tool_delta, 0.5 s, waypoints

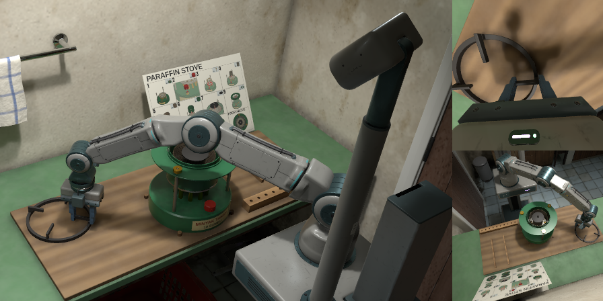R -277 1209 1291, 0 100 0, 99 1 -14, 46. Base. Camera 1253, 7 58 81, 99 -12 0

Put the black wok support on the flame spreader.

R506509426500500500484 B500500500
